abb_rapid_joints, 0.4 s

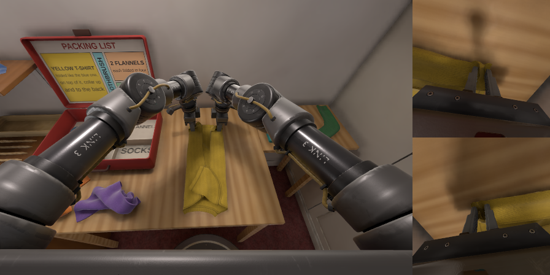R joints 83 -15 -142 23 -55 43 54, 667 -62 17, 0 5 -100, -100 -4 0, 17. L joints 86 -12 -142 32 -50 40 64, 668 69 17, 0 -6 -100, 100 4 0, 17. Torso joints 687. Base. Head 0 52. Camera 124 0 626, 62 0 -79, 0 -100 0
T_ROB_R: MoveAbsJ [83.2,-15.4,-142.3,22.8,-54.6,43.1,53.7], vmax, fine, tool0;
T_ROB_R: g_MoveTo 16.8;
T_ROB_L: MoveAbsJ [86.3,-11.9,-141.7,32.4,-49.7,39.8,63.7], vmax, fine, tool0;
T_ROB_L: g_MoveTo 17.3;
Set_torso [686.9];
Set_base [0.0,0.0,0.0];
Set_head [0.1,51.9];

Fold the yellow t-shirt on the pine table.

T_ROB_R: MoveAbsJ [83.3,-14.3,-137.8,24.8,-57.2,39.2,51.5], vmax, fine, tool0;
T_ROB_R: g_MoveTo 11.1;
T_ROB_L: MoveAbsJ [86.5,-11.2,-140.1,34.3,-50.3,37.9,63.7], vmax, fine, tool0;
T_ROB_L: g_MoveTo 10.3;
Set_base [0.2,0.0,0.0];
